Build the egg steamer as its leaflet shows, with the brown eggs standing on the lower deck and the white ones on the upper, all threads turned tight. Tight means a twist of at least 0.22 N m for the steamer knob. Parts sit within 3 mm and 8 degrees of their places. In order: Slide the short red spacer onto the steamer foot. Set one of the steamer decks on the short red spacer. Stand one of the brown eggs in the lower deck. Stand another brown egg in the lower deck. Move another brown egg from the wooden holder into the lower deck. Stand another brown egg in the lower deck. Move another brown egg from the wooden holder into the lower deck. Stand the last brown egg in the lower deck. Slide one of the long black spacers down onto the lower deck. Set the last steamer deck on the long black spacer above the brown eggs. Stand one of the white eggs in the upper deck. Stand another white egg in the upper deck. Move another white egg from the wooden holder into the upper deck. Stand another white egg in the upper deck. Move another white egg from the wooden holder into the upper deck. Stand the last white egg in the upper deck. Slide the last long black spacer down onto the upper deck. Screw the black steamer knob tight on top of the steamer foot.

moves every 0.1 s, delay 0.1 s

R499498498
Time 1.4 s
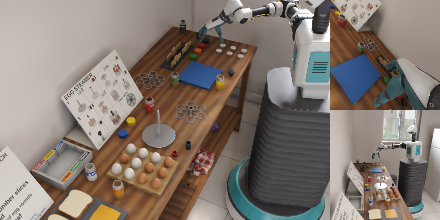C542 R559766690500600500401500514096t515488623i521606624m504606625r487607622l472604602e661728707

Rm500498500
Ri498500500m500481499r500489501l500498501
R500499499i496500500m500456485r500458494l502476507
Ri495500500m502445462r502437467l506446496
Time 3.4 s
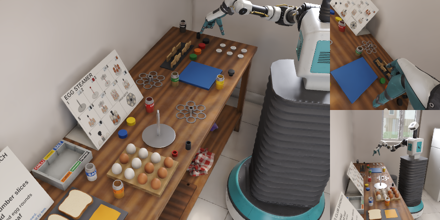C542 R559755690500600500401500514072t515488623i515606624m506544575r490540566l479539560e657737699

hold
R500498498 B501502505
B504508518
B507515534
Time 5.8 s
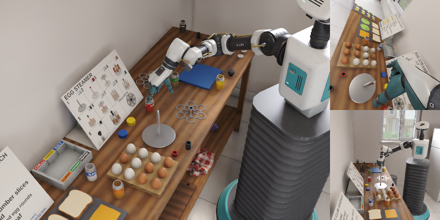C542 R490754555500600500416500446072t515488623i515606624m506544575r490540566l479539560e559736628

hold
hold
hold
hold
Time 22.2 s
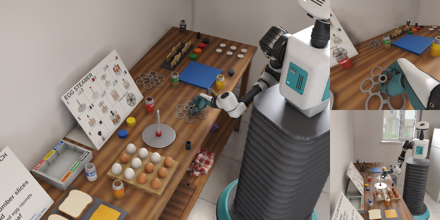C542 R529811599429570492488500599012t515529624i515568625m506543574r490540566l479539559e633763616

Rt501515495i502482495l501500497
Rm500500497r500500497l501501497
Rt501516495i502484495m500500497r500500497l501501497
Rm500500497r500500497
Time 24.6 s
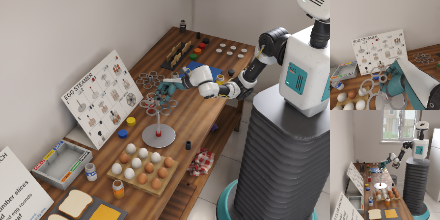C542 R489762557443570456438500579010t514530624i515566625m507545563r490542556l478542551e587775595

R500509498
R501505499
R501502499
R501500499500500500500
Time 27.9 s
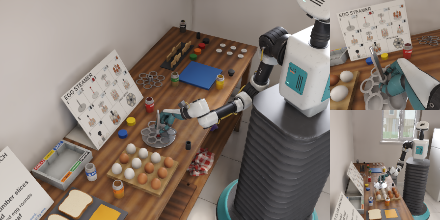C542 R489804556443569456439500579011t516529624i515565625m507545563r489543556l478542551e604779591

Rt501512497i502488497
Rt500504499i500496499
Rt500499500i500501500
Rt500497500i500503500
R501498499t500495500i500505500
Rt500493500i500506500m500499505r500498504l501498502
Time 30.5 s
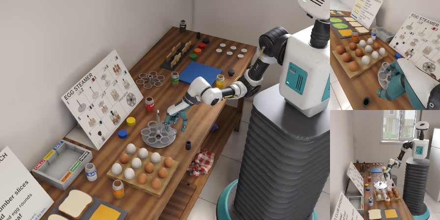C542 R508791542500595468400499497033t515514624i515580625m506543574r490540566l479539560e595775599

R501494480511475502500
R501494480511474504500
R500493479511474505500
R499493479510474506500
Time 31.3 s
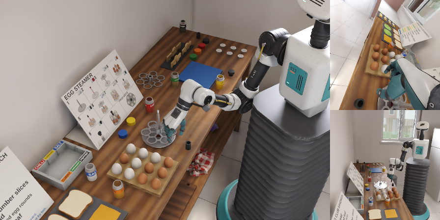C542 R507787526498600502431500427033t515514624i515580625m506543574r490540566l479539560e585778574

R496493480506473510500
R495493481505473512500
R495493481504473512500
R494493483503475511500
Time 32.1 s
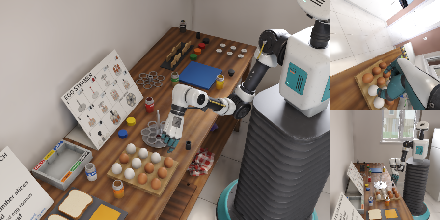C542 R500783511465593500501500400033t515514624i515580625m506543574r490540566l479539560e577775563

R501504500500494503500
R502507502
R502507501
R501504500
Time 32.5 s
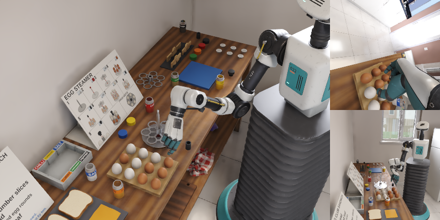C542 R500785510460591496512500401033t515514624i515580625m506543574r490540566l479539560e577775565

R501502500
hold
hold
hold
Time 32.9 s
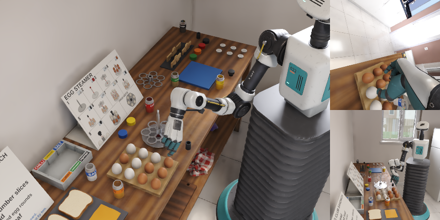C542 R500787511460591496511500401033t515514624i515580625m506543574r490540566l479539560e578775565

R502508497
R502519494500499500500
R502530494
R502534496
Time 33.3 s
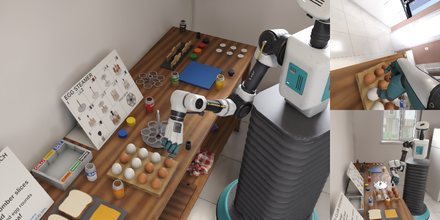C542 R500791510460592495512500401033t515514624i515580625m506543574r490540566l479539560e580776565

R502531498
R501522500499500501500
R501512500
R502505500
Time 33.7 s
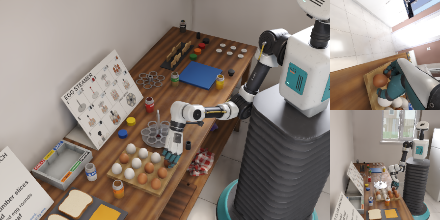C542 R500804508460591495512500401033t515514624i515580625m506543574r490540566l479539560e584777565

R501501499
hold
hold
Rt500506500i500495500
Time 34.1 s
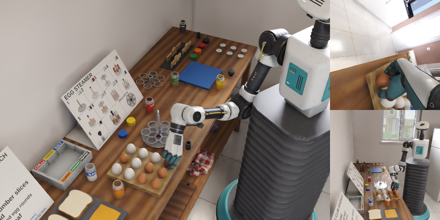C542 R500806508459591495512499401033t515514624i515580625m506543574r490540566l479539560e584777565

hold
Ri500495500
Rt500504500i500495500
Ri500495500
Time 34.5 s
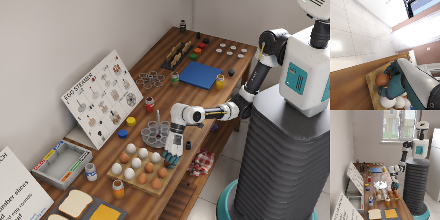C542 R500806508459591495512499401025t516519624i515575625m506543574r490540566l479539560e584777565

Rt499500500i500495500
Rt499503499i500497499
Rt500509498i501492498m500500497r500500498l500501498
Rt501514497i502487497r500500497l501500497
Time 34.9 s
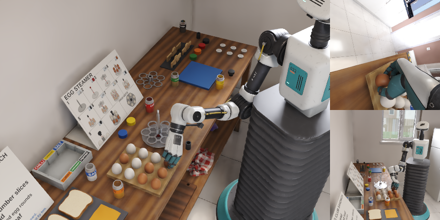C542 R500806508459591494512499401023t515520624i515572625m506543574r490540566l479539560e584777565

Rt501514498m500500497l501500497
Ri501486498m500500497r500500497l501500497
Ri501486497m500500497r500500497
Rm500500497l500500498
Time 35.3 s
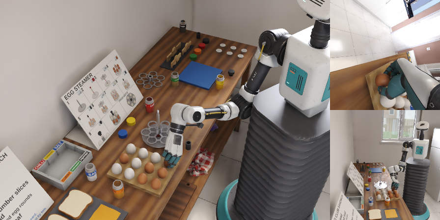C542 R500806508459591494512499401021t515521624i515572625m506543570r490540562l479539556e584777566

Rm500500497r500500497l500500498
hold
Rt502514497i502487497m500500497r500501497l500501498
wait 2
R502499501m500501498r500501498l500501499
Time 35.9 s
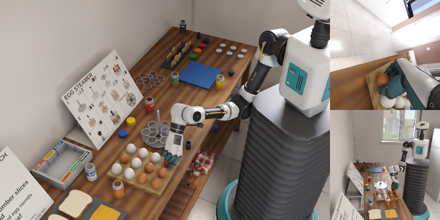C542 R500806508459591494512499401021t515521624i515571625m507543565r490541558l478540552e584777565

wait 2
Rm500501499r500501499l500501499
hold
R501493500
R501482500
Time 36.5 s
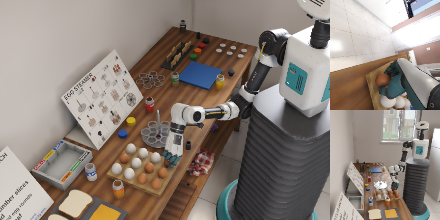C542 R500806509459591494512499401022t515522624i515572625m506545563r490542556l478542551e584777566

R501473502
R501470505500501500500
R502472515500503500500
R503476530500506500500
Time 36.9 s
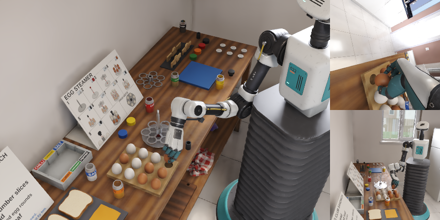C542 R500797510460591495512499401022t516522624i515572625m506545563r490543556l478542551e582777566

R505482545500509500500
R505487556500511500500
R505491557501511500500
R505495552501510500500
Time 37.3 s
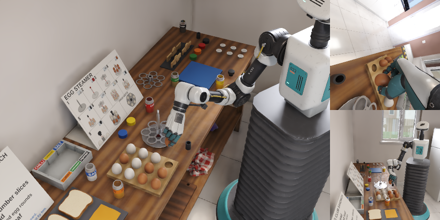C542 R501790528459591500499500400022t516522624i515572625m506545563r490543556l478542551e581775590

R505498544500509500500
R504501537500508500500
R503504529500506500500
R502508520500504500500
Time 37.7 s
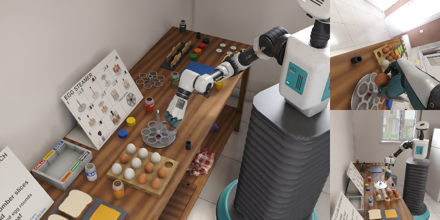C542 R503789549460591506485500401022t516522624i515572625m506545563r490543556l478542551e581757624

R501510512
R501510505500501500500
R501507501
R500504499
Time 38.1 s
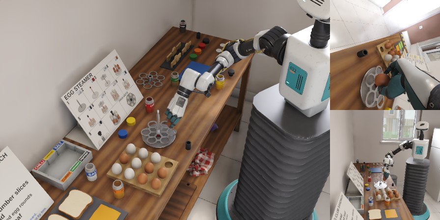C542 R504793556460591507481500402022t516522624i515572625m506545563r490543556l478542551e581749632

R500501499
hold
hold
hold
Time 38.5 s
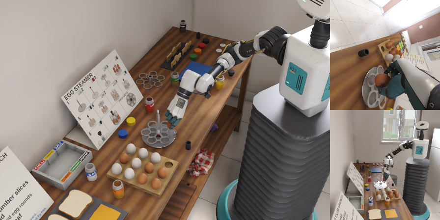C542 R504795556460591507481500402022t516522624i515572625m506545563r490543556l478542551e582750632

hold
hold
R500499498
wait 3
R500506498501500501500
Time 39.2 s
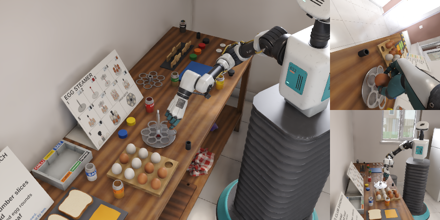C542 R504795556460591507481500402022t516522624i515572625m506545563r490543556l478542551e583751631

R500514498
R500516498500500501500
R500513499
R500509499
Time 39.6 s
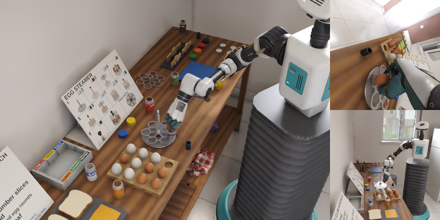C542 R503800555459591508481500402022t516522624i515572625m506545563r490543556l478542551e586757627

R501506499t500510498i501489498
Rt500503500i500496500
R501500500t500499500i500501500
Rt500497500i500503500
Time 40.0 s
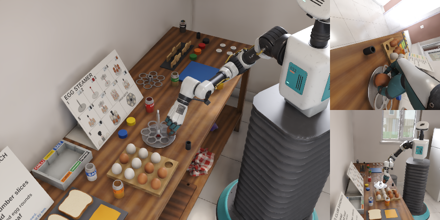C542 R503803555459591508481500402023t516521624i515572625m506545563r490543556l478542551e588759624

Rt500495500i500505500
R500499499t500494500i500506500m500499505r500500503l501498504
Ri500504500m500498507r500499504l500499503
Rt500498500m500498507r500498507l501498506
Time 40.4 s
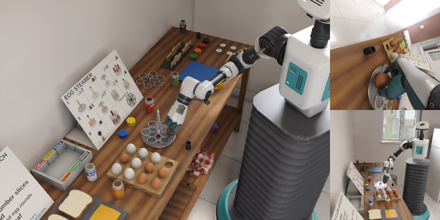C542 R503803555459591508481500402030t515516624i515577626m506545564r490542556l478541551e588759625

Rm500500506r500499504l500499503
Rm500500505r500500504l500500503
Rr500500502l500500502
Rr500500502
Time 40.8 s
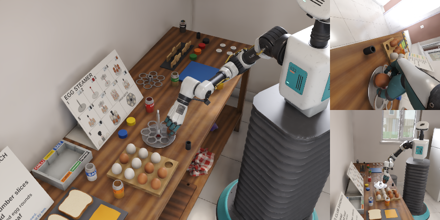C542 R503803555459591508481500402032t515514624i515579625m506543573r490541563l478540557e588759624

Rr500500502
R501497499r500500502l501500501
R501488499r500499501
R500478499
R500473497
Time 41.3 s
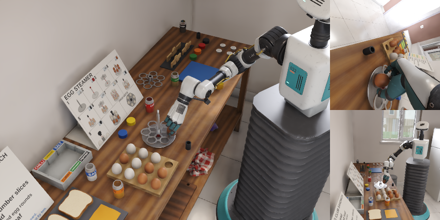C542 R503802555459591508481500402032t515514624i515579625m506543574r490541566l479540559e587758626

R499473492500499500500
R495477480500496500500
R491482466500492500500t500499500i500501500
R489488454500490500500
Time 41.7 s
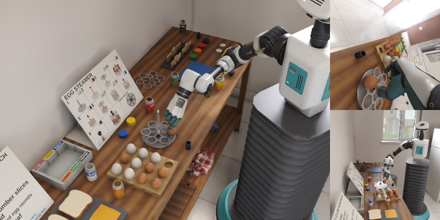C542 R502791552459591507484500401032t515514624i515579625m506543574r490540566l479540559e581755626

R488490445501488500500
R486491440501486500500
R486492439500486499500
R486493439500486499500
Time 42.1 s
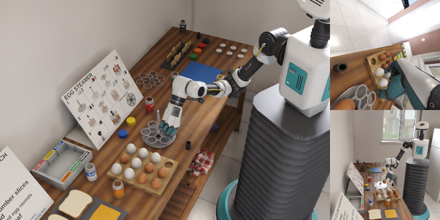C542 R497787529458591500502500400033t515513624i515580625m506543574r490540566l479540559e576773590

R487493440500486500500
R488493444500487500500
R489494449500489500500
R491496458500491501500
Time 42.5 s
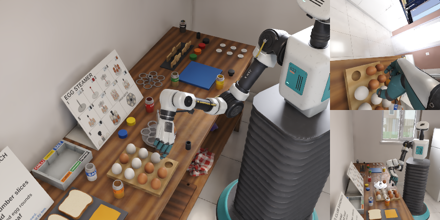C542 R490785502460591491523500403033t515513624i515580625m506543574r490540566l479540559e568769558

R493498466499492501500
R495500475499494500500
R497501480500496500500
R498502487500497501500
